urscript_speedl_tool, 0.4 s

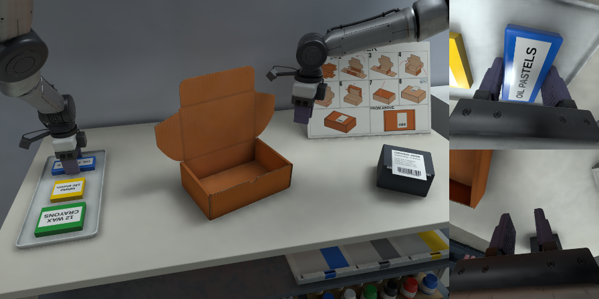R 207 425 824, 0 100 0, 40 0 91, 30. L -435 568 810, 0 100 0, -22 0 97, 54. Base. Camera 587, 0 54 84, 100 1 0

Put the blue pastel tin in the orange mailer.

speedl(in_tool([0.000, 0.000, 0.000, 0.00, 0.00, 0.00]), a=5) # right
rq_move(173) # right
speedl(in_tool([-0.006, -0.009, -0.059, 0.00, 0.00, 0.05]), a=5) # left
rq_move(118) # left
set_base([0.000, 0.000, 0.000])
